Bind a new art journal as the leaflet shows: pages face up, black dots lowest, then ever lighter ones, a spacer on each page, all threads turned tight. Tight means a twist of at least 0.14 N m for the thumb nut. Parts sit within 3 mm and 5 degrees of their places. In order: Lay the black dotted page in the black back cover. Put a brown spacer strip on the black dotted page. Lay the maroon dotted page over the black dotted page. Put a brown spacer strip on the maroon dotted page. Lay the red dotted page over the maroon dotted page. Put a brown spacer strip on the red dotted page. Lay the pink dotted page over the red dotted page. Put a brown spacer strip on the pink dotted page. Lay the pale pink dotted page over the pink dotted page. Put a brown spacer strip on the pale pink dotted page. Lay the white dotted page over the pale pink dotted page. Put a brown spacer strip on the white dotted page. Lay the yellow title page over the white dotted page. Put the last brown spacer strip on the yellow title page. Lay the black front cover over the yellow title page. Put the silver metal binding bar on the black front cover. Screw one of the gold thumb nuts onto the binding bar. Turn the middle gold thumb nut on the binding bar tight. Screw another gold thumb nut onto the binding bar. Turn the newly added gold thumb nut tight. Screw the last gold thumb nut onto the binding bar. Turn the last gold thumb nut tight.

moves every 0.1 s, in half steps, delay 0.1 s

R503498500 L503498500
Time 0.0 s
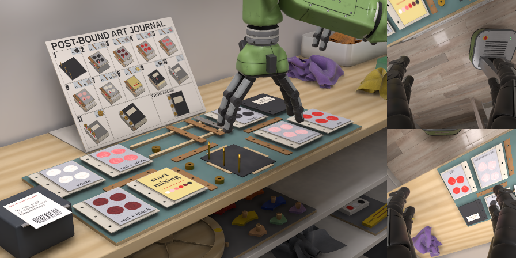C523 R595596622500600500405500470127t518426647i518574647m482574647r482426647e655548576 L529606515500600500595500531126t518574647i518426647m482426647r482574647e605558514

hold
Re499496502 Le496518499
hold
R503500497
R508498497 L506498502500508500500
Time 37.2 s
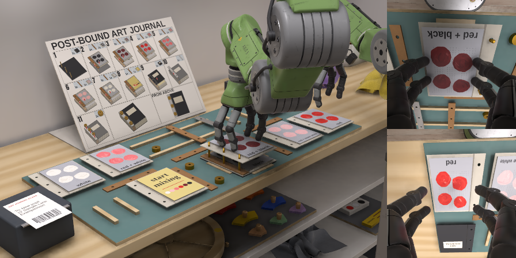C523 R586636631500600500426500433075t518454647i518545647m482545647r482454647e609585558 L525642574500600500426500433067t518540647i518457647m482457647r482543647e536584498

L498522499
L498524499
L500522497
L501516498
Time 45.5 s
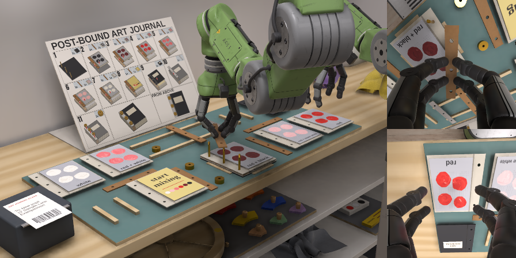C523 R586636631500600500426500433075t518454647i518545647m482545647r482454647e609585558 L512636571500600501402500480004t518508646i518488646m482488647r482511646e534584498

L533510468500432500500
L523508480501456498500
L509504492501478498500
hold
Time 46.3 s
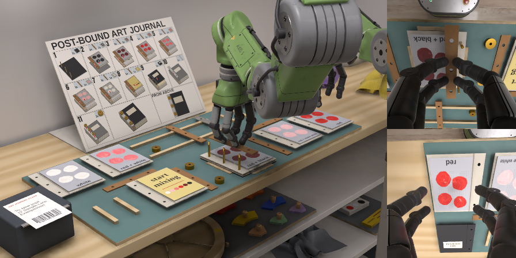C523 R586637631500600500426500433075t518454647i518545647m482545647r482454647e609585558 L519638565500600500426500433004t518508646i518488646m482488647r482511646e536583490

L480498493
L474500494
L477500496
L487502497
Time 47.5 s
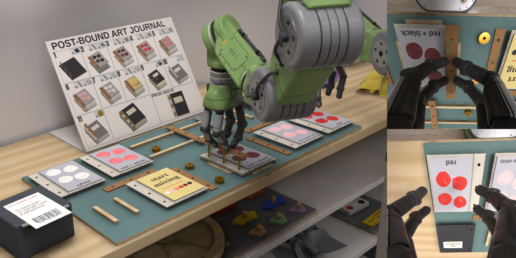C523 R586636631500600500426500433075t518454647i518545647m482545647r482454647e609586558 L514641564500600500425500433004t518508646i518488646m482488647r482511646e536585491

L501508498
L501506498500500500500
hold
hold
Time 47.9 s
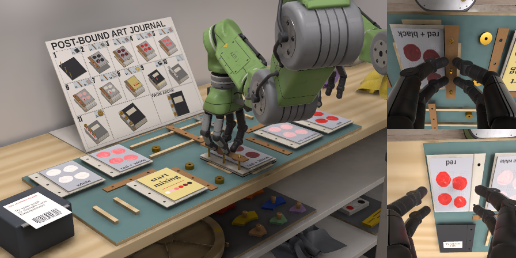C523 R586636631500600500426500433075t518454647i518545647m482545647r482454647e609586558 L514642564500600500425500434004t518508646i518488646m482488647r482511646e536586490

hold
R501514498e501494498 L500510497e501492498
R500530497e501492498 L500522497e501498498
R500542497 L500528497
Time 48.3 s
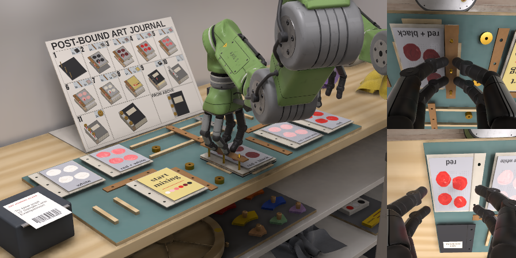C523 R586637631500600500426500433075t518454647i518545647m482545647r482454647e609586558 L514643564500600500425500434004t518508646i518488646m482488647r482511646e536585490

R500546497e501520496 L501526498e500504500
R500540500 L501516498
R500530500 L501510498
R500518497
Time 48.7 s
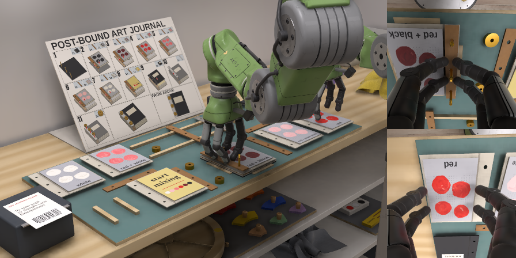C523 R586647631500600500426500433075t518454647i518545647m482545647r482454647e609588557 L514648564500600500425500434004t518508646i518488646m482488647r482511646e536585490

R500510497
R501504498
Ri500501499
hold
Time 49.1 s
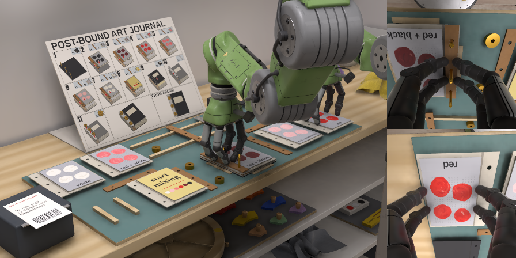C523 R586649631500600500426500433076t518454647i518545647m482546647r482454647e609588557 L514649564500600500425500434004t518508646i518488646m482488647r482511646e536585490

Rm500501500
Rt500502500i500497500m500497500r500503500
Rt500508499i500491500m500491500r500508500 Lt500496498i500509497m500510496r500491496
Rt500512499i500487500m500488500r500512500 Lt500502500i500503499m500503499r500498499
Rt500503500i500497500m500497500r500503500 Lt500506500i500498500m500498500r500503500
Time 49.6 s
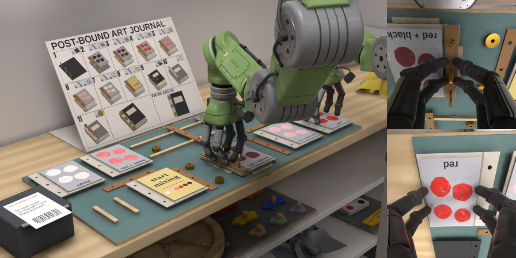C523 R586649631500600500426500433069t518459646i518543646m482543646r482457646e609588557 L514649564500600500425500434004t518508646i518488646m482488647r482511646e536586490

Rt500505499i500489499m500489499r500511499 Lt500506501m500497500r500503500
Rt500512498i500479497m500479497r500521497 Li500497501m500496500r500503500
Rt500517497i500472495m500473495r500528495 Lm500498500
L501492498
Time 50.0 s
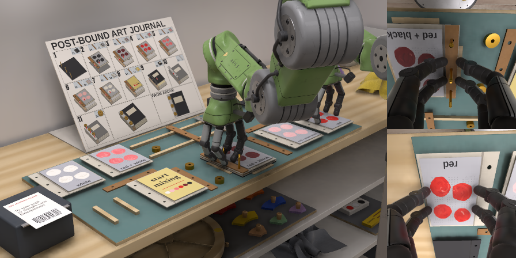C523 R586649631500600500426500433068t518460646i518543646m482543647r482457646e609588557 L514649564500600500425500434012t518514647i518486646m482486647r482514646e536586490

L501482498
R501496496 L501470498
R501486496 L500462497
R501472498m500473495 L500454500
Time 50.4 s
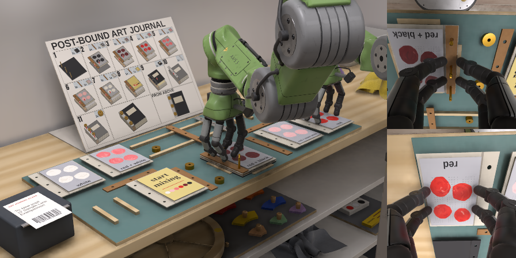C523 R586649631500600500426500433067t518460646i518543646m482543647r482457647e609588557 L514645564500600500425500434013t518514647i518485647m482485647r482515646e536585490

R500462497 L497456497
R488460487 L483466501
R471462470 L462478504
R442464445 L424480512
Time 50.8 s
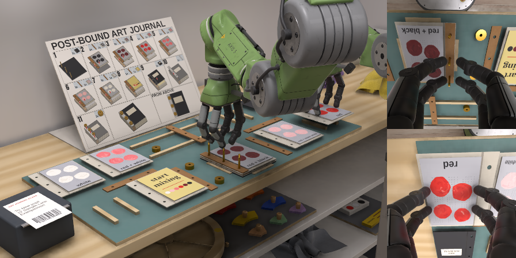C523 R585642629500600500426500433067t518460646i518543646m482543647r482457647e609587557 L512637564500600500425500434013t518514647i518485647m482485647r482515646e535582491

R417468421 L390480514
R404470410 L374480515
R402476405 L371486516
R402482405 L371494518
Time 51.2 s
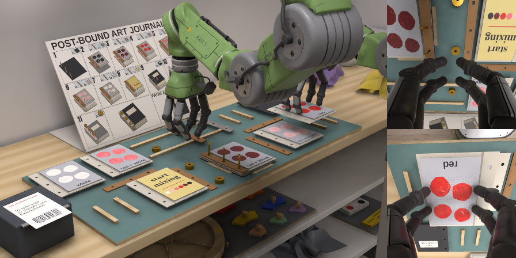C523 R568635614500600501426501433067t518460646i518543646m482543647r482457647e610586551 L490633568501600500425501434013t518514647i518485647m482485647r482515646e528580500

R403490407 L371502518
R405500408 L372510517
R402506408 L378514517
R402512408 L407514513
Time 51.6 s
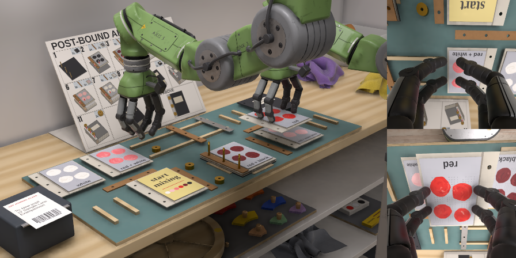C523 R548634595501600501426501433067t518460646i518543646m482543647r482457647e609587550 L463635572502600499425501434013t518514647i518485647m482485647r482515646e514576512

R406516409 L440510509502498504500
R429514429 L475504502
R457508455 L494498500
R481504479
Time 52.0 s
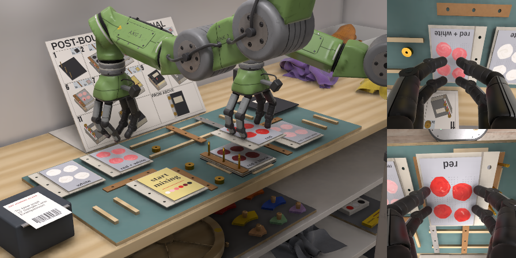C523 R530637579501600501426501433067t518460646i518543646m482543647r482457647e602589551 L452636573501600500426500433013t518514647i518485647m482485647r482515646e505573517

hold
L503500500
hold
hold
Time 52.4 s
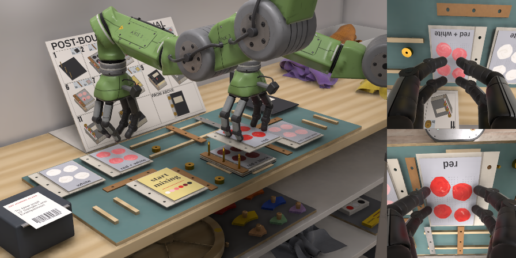C523 R529637578500600500426500433067t518460646i518543646m482543647r482457647e600589551 L452637573500600500426500433013t518514647i518485647m482485647r482515646e505573517

R501498498
L503498500
R504498498
hold
L503498500
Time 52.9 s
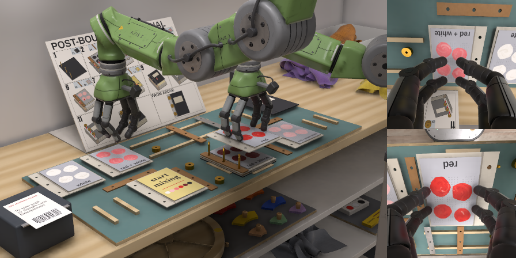C523 R529637577500600500426500433067t518460646i518543646m482543647r482457647e600589551 L452637573500600500426500433013t518514647i518485647m482485647r482515646e505573517

hold
hold
R494500492 Lt500505500i500495500m500495500r500505500
R486500485 Lt500511500i500489500m500489500r500511500
R482500484 Lt500516500i500484500m500484500r500516500
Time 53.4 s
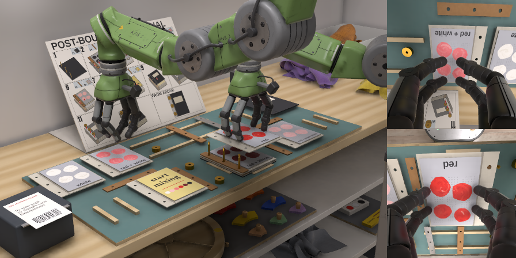C523 R529637577500600500426500433067t518460646i518543646m482543647r482457647e600589551 L452637574500600500426500433015t518515647i518485647m482485647r482515646e505573517

R483500486 Lt500518500i500482500m500482500r500518500
R489502491 Lt500518500i500481500m500481500r500519500
Lt500516500i500483500m500483500r500517500
R501502498
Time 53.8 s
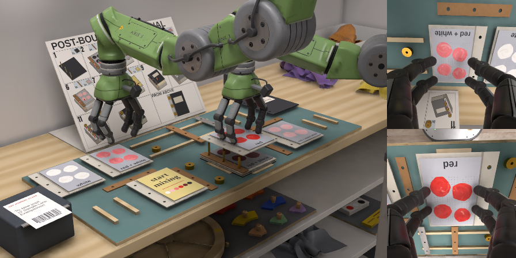C523 R525638574500600500426500433067t518460646i518543646m482543647r482457647e598589551 L452637574500600500426500433054t518536647i518466647m482466647r482534647e505573517

R501502498
R501506498
R503508500
R503510500
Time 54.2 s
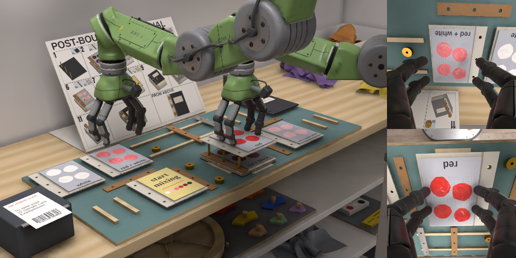C523 R525639574500600500426500433067t518460646i518543646m482543647r482457647e598589551 L452636574500600500426500433075t518546647i518455647m482455647r482545647e505573517

R501512498
R501512498
R503508500
hold
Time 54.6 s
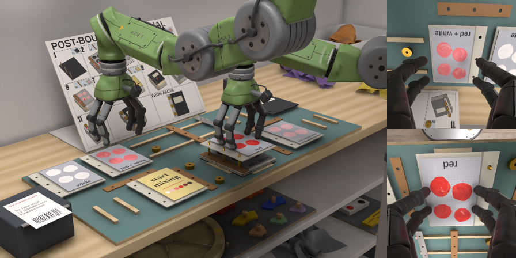C523 R525641574500600500426500433067t518460646i518543646m482543647r482457647e598590551 L452637574500600500426500433075t518546647i518454647m482455647r482546647e505573517

hold
hold
R501510498
R501520498
R501524498
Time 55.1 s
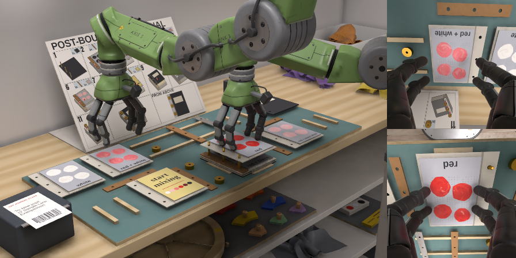C523 R525642574500600500426500433067t518460646i518543646m482543647r482457647e598590551 L452637574500600500426500433075t518546647i518454647m482455647r482546647e505573517

R501520498
R503516500
R503508500
hold
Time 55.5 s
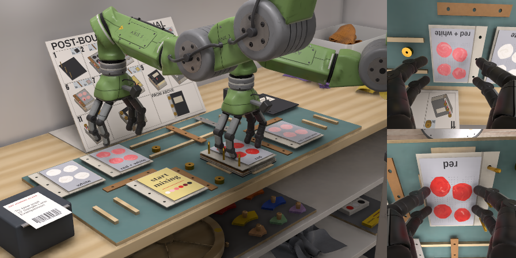C523 R525647574500600500426500433067t518460646i518543646m482543647r482457647e598591551 L452637574500600500426500433075t518546647i518454647m482455647r482546647e505573517

R501500498
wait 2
Ri500473495r500527495
R503496500t500511498i500480497m500480497r500521497
Rt500502500i500493500m500493500r500507500
R501494498t500495500i500502500m500502500r500498500
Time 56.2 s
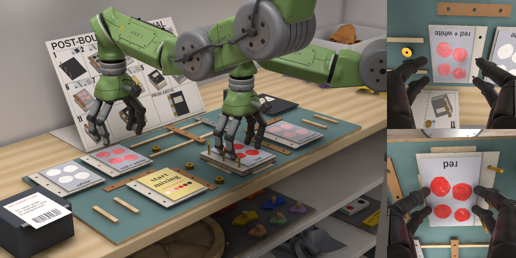C523 R525647574500600500426500433067t518460646i518543646m482543647r482457647e599591551 L452637574500600500426500433075t518546647i518454647m482455647r482546647e505573517

R501490498t500494500i500504500m500504500r500497500
R501486498t500494500r500497500
R502478501t500497500
R500470500i500501500m500501500
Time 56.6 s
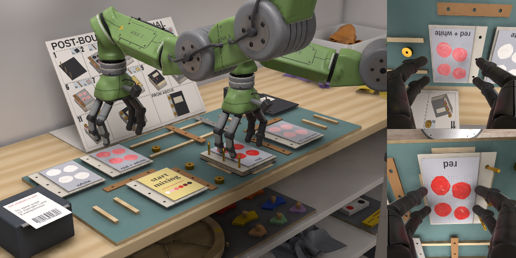C523 R525646574500600500426500433075t518454646i518545646m482545647r482455647e599591551 L452637574500600500426500433075t518546647i518454647m482455647r482546647e505573517

R501462498
R501460498
R503470500
R503482500
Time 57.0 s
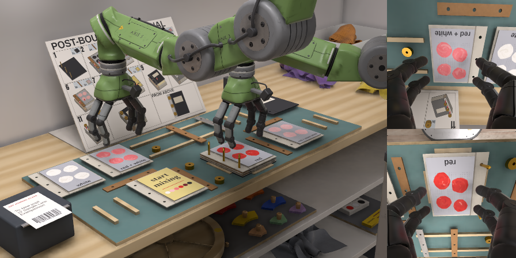C523 R525639574500600500426500433077t518453646i518546646m482546647r482454647e598589551 L452637574500600500426500433075t518546647i518454647m482455647r482546647e505573517

hold
hold
hold
R490494512t500506500i500494500m500494500r500505500
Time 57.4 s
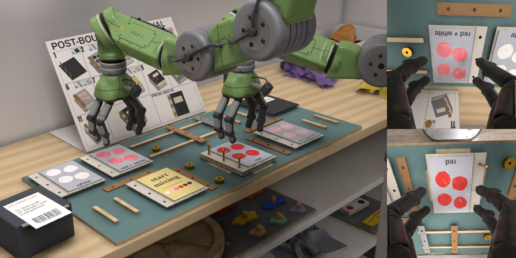C523 R525637574500600500426500433077t518454646i518546646m482546647r482454647e598589551 L452637574500600500426500433075t518546647i518454647m482455647r482546647e505573517

R474488528t500512500i500488500m500489500r500511500
R448482555t500512500i500488500m500488500r500512500
R426480577t500512500i500488500m500488500r500512500
R415484590t500512500i500488500m500488500r500512500
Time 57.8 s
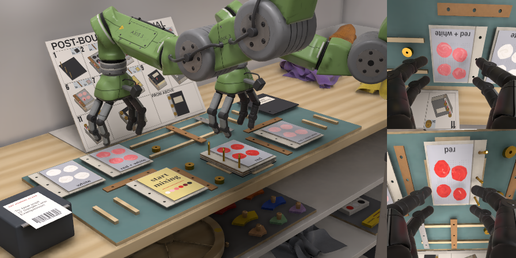C523 R520635580500600500426500433058t518463646i518537646m482538647r482462647e591587555 L452636574500600500426500433075t518546647i518454647m482455647r482546647e505573517

R413494592t500512500i500488500m500488500r500512500
R415506593t500512500i500488500m500488500r500512500e407446560
R420514587t500511500i500488500m500488500r500512500
R438514566t500502499i500496499m500496499r500504499
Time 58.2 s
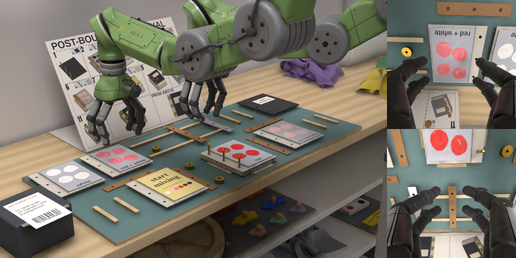C523 R501634599501600499426501433031t518478646i518524647m482524647r482476647e570578567 L452637574500600500426500433075t518546647i518454647m482455647r482546647e505573517

R462510541t500506498i500491497m500491497r500510497
R484504518t500503500i500497500m500496500r500504500e484488513 Le496510505
Rt500503500i500497500m500496500r500504500
Rt500504499i500494498m500494498r500506498
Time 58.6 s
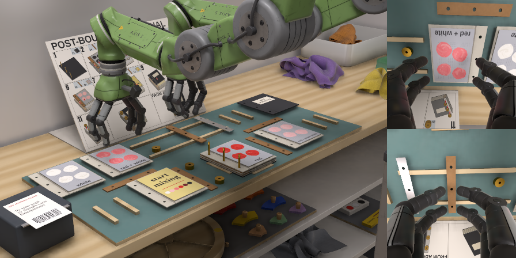C523 R492636609501600500426500433014t518485645i518515645m482515645r482485645e560571574 L452637574500600500426500433075t518546647i518454647m482455647r482546647e505573517

Rt500499500i500501500m500501500r500499500
R501502498t500502499i500497499m500497499r500504499
R500516500t500498501i500503501m500502501r500498501
R500532500t500502499i500497499m500496499r500504499
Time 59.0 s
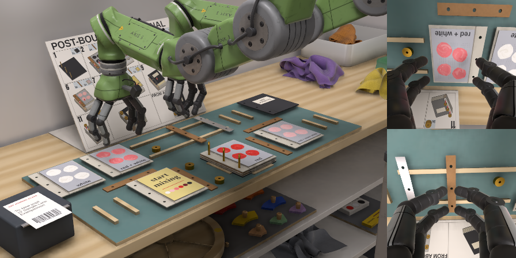C523 R492637609500600500426500433011t518486645i518513645m482513645r482487645e561571573 L452636574500600500426500433075t518546647i518454647m482455647r482546647e505574517

R503544500t500505498i500492497m500492497r500508497
R504546498t500507497i500490496m500490496r500510496
R504540498i500492497m500492497
R503532500t500495503i500508504m500508503r500492503
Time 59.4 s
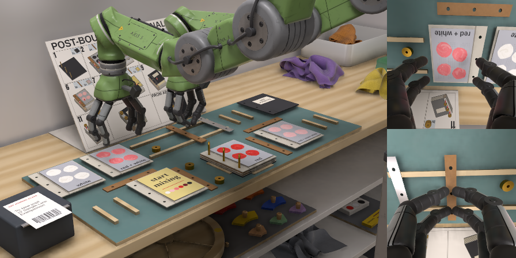C523 R492645609500600500426500433000t518491643i518507643m482507643r482493643e560572574 L452637574500600500426500433075t518546647i518454647m482455647r482546647e505574517

R503522500
R503510500i500508504
R504504498m500504502
R504506498i500505502r500496502
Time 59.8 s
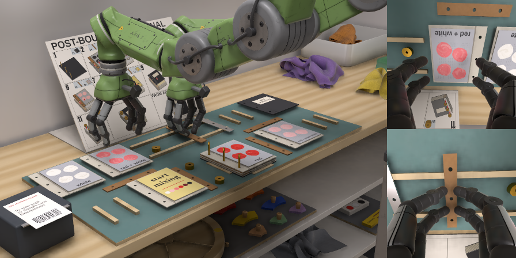C523 R492650610500600500426500433009t518487646i518511645m482513646r482489645e559572574 L452636574500600500426500433075t518546647i518454647m482455647r482546647e505574517

Rr500495502
Ri500506502
Rt500502500i500502502m500497500r500498502
Rt500504500i500499502m500495500r500501502
Rt500504500r500502502
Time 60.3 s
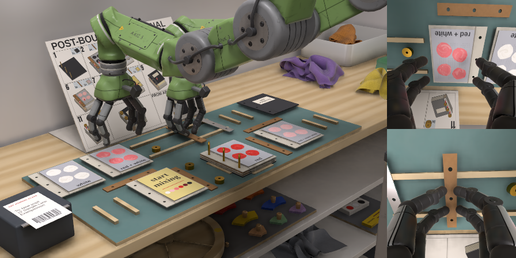C523 R491650610500600500426500433009t518486646i518511645m482514647r482489645e559572574 L452636573500600500426500433075t518546647i518454647m482455647r482546647e505574517

Rt500503499i500498499m500495498r500503499
Rt500506498i500492497m500490496r500509497
Rt500509497i500488495m500486494r500512495
R507504498t500509496r500510496
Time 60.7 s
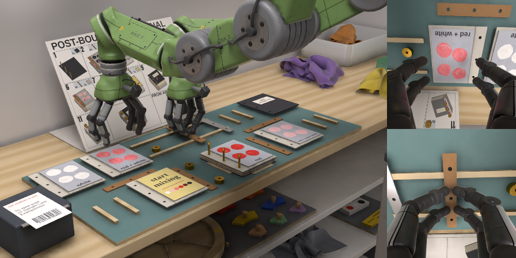C523 R491650610500600500426500433002t518490646i518508645m482510646r482492645e559572574 L452637573500600500426500433075t518546647i518454647m482455647r482546647e505574517

R507496498
R505488497t500507497i500496498m500489495r500504498
R501472498t500505498i500496499m500491497r500504499
R501458498t500498501i500506503m500502501r500495503
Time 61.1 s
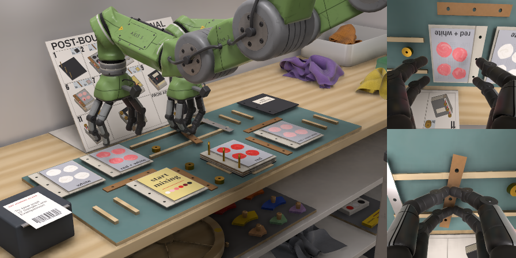C523 R492649609500600500426500433000t519492645i518504644m482507646r482496644e560572574 L452637574500600500426500433075t518546647i518454647m482455647r482546647e505574517

R503444500
R504450498
R503472500
R503492500
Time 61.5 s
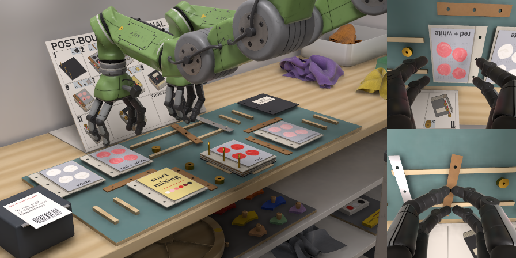C523 R492639609499600500426500433003t519490646i518509646m482509646r482491646e561572573 L452636574500600500426500433075t518546647i518454647m482455647r482546647e505574517

hold
Rt500499500i500501500m500502500r500498500
R503494500500508500500t500495500i500505500m500506500r500494500
R504484501500522500500m500505500r500495500
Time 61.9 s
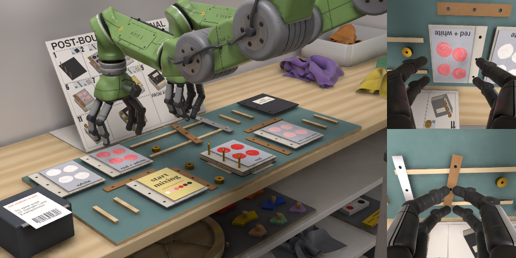C523 R492639610500600500426500433004t519490646i518510647m482509647r482491647e561572574 L452637574500600500426500433075t518546647i518454647m482455647r482546647e505574517

R504484501500530500500
R504492501500530500500
R504498501500522500500
hold
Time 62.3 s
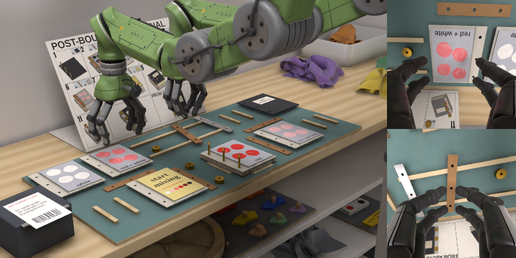C523 R492637610500600500415500447013t519485646i518514647m482514647r482486647e561572574 L452636574500600500426500433075t518546647i518454647m482455647r482546647e505574517

hold
hold
hold
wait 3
R504514498
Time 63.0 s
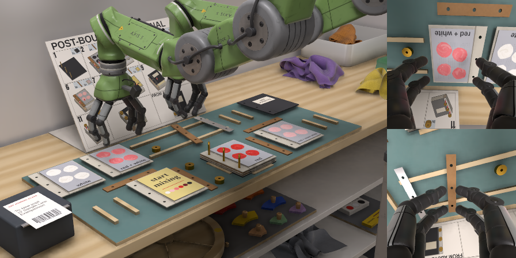C523 R492637610500600500413500451013t519485646i518514647m482514647r482486647e561572574 L452637574500600500426500433075t518546647i518454647m482455647r482546647e505574517

R504532498
R504544498500502500500
R501546498
R501542498
